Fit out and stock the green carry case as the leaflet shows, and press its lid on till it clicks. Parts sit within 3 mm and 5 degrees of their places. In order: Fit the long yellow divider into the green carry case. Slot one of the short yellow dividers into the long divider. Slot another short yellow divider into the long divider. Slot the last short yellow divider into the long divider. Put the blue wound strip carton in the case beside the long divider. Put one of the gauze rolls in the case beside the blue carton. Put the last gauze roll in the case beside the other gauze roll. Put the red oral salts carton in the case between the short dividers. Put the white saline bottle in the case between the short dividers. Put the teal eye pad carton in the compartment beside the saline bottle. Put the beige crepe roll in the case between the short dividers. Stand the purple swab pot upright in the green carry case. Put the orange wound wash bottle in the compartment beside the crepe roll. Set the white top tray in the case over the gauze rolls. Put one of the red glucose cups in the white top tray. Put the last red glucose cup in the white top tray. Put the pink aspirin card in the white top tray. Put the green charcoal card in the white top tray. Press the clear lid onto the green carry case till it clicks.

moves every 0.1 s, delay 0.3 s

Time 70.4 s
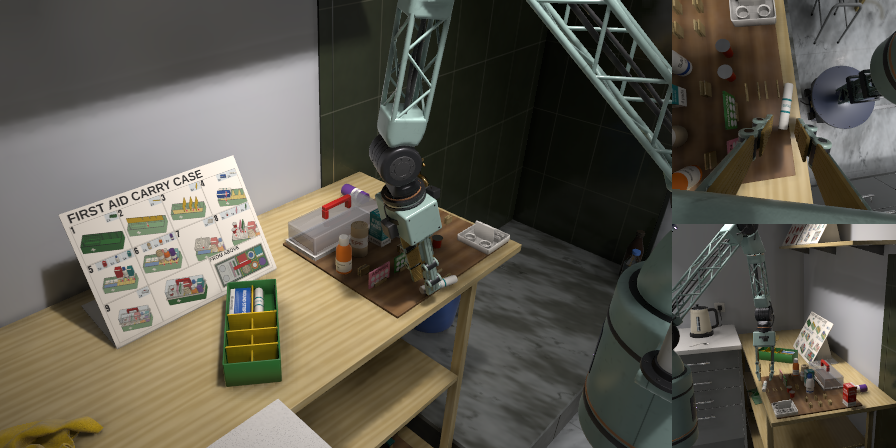C532 R549701513526596514548500412045e552504492

R500501500
hold
hold
hold
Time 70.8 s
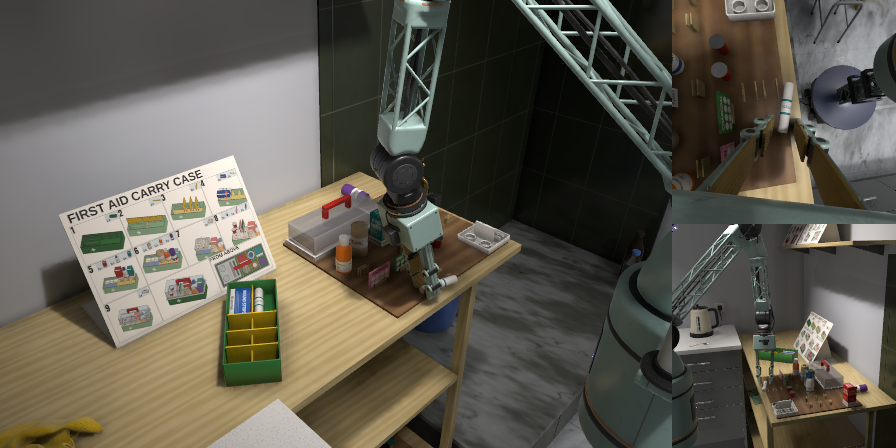C532 R550704513526596514548500412034e549508494

R500499500
R500491500500500500493
R500480500500501500504
R496462500500503501500
R489451499500507501500
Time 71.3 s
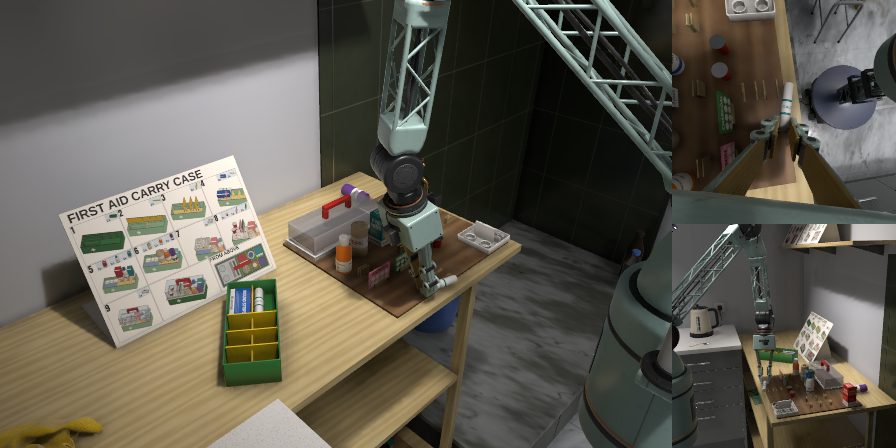C532 R550704513526596514548500412018e549507494

R473453497499517501500
R457465495498527502500
R443481494497534504500
R437491493498538506500
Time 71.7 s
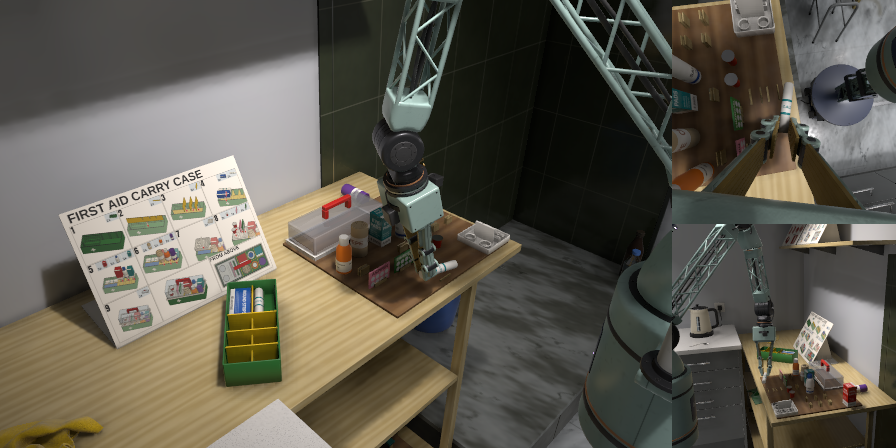C532 R548690513524596513543502410018e560496489

R434498494499539507500
R434499494500539508500
R434499494501540509500
R436499493502540509500
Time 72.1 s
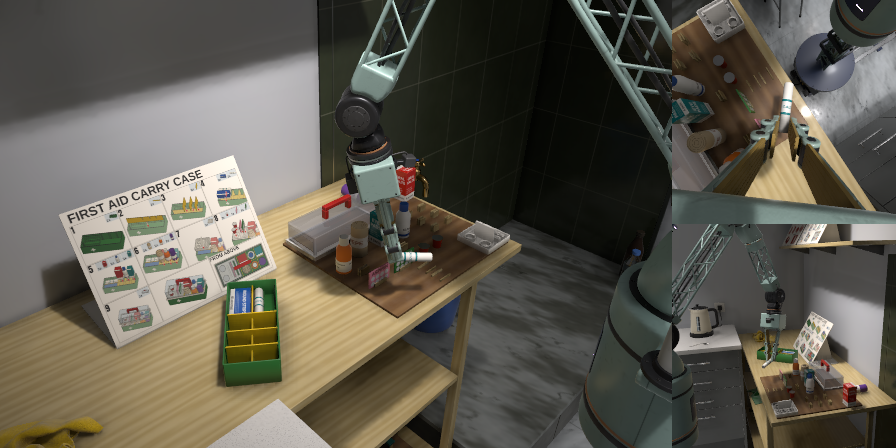C532 R527679510523597501498502400018e562494488

R435499494504539509500
R437498493504538508500
R441499494505536506500
R445499495505534505500
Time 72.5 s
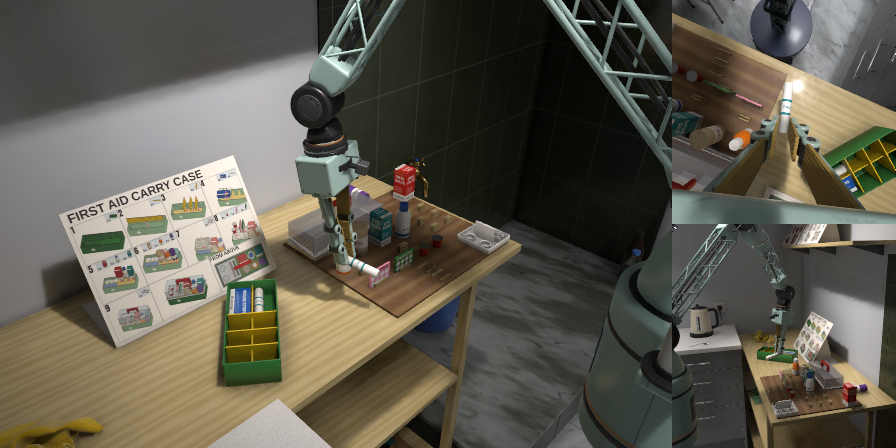C532 R502678508515599494449502414018e555500489

R450501495505530505500
R456504496504526504500
R468507496503519504500
R482510498502511503500
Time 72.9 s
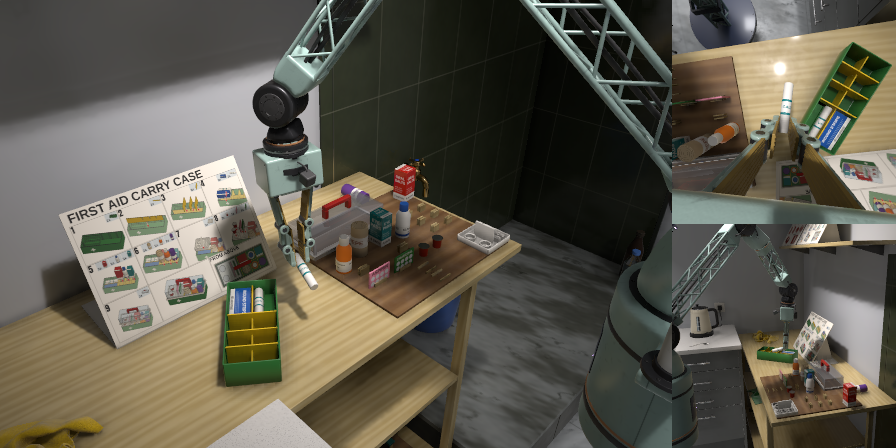C532 R474677504505600496409503459018e547506485

R494509499
R499507500
R500505500
hold
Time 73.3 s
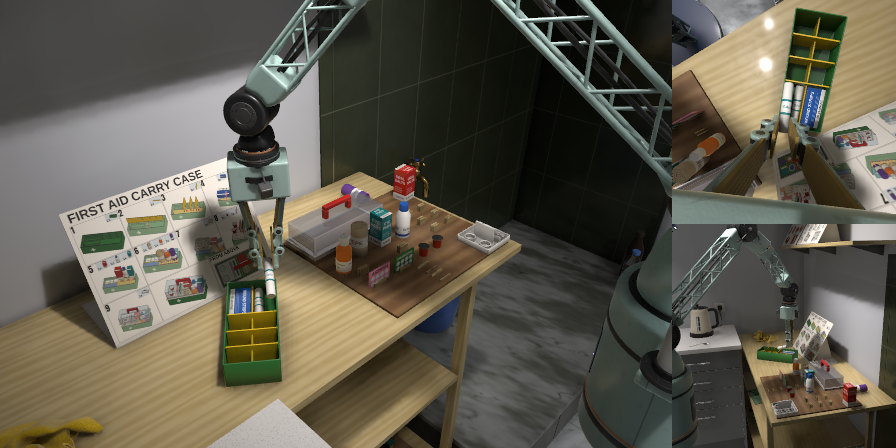C532 R461679503501600500401501486018e541512482

R499502500
hold
hold
hold
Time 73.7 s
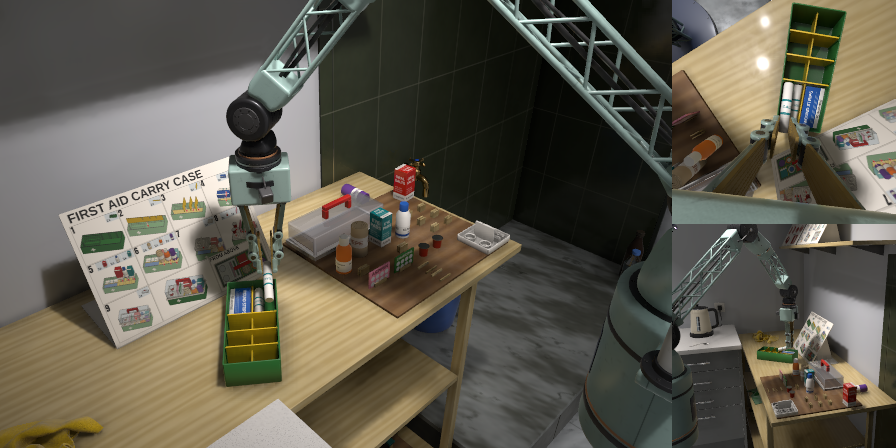C532 R460681503500600500401500487018e540512482

hold
R500506499
R500513498
R500519498
R501519499
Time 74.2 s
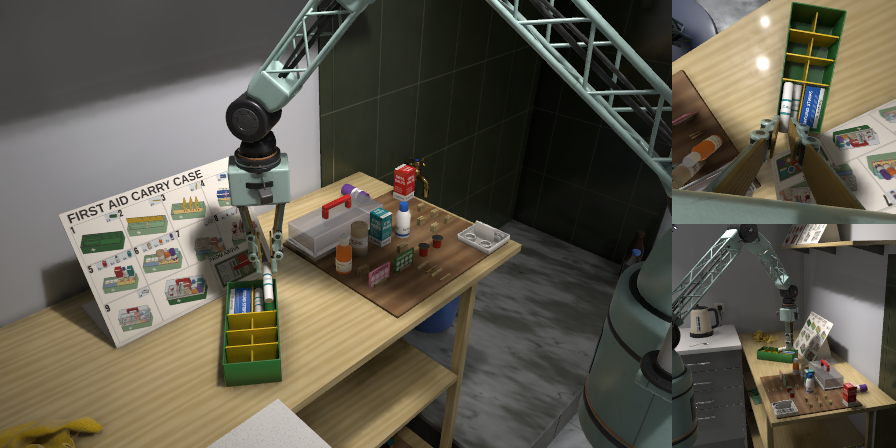C532 R460682503500600500401500487018e540513482

R501517499
R500513498
R500506498
hold
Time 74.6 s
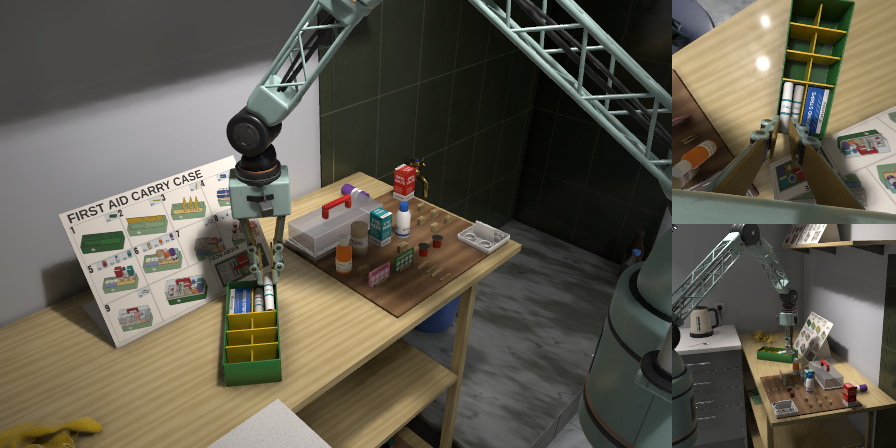C532 R460689502500600500401500487018e537516482

hold
hold
R500500500500500500510
hold
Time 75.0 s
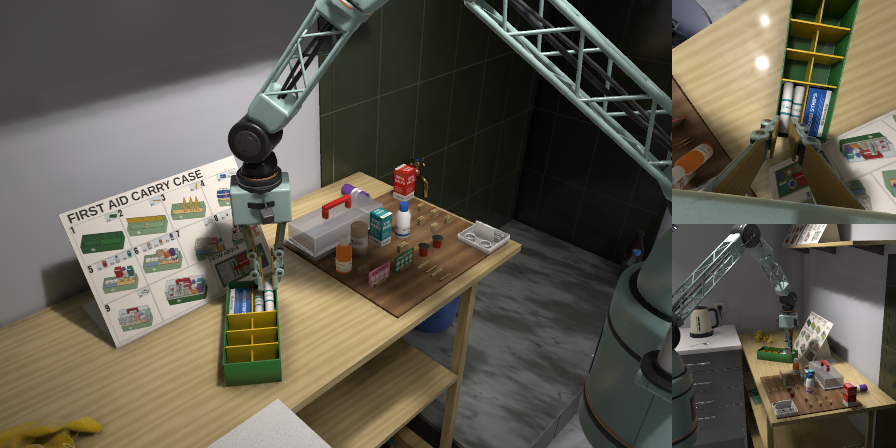C532 R460692501500600500401500487018e535518482

hold
hold
R500499500
R500492500
R501484501500500500540
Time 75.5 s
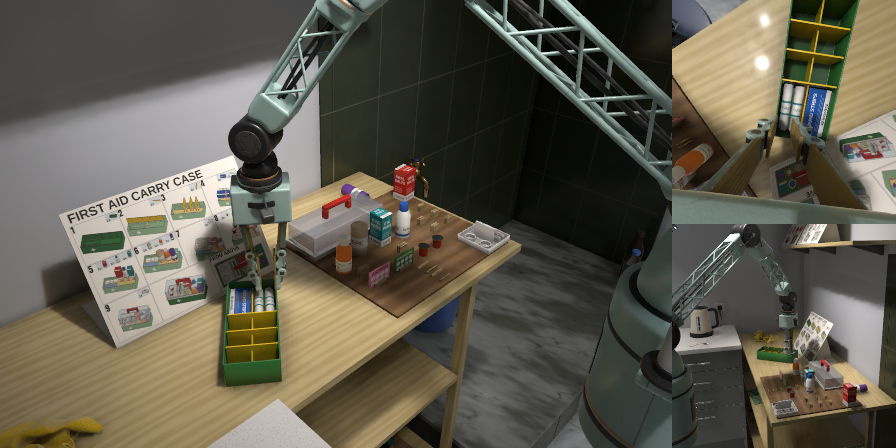C532 R460692501500600500401500487029e535518482

R504475506500499500540
R510472514500498499533
R520476529500496499500
R530484542500494500500
